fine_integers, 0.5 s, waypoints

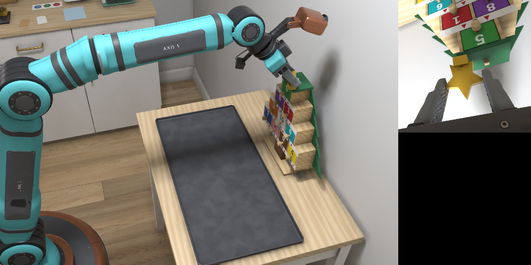R 917 61 358, 66 -4 -75, 5 100 0, 48. Camera 487 -849 1050, 13 72 -68, 98 -18 -1
91705,6112,35802,624,24143,-296,4805

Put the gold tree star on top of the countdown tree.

94895,9757,36643,-1054,24135,333,4126
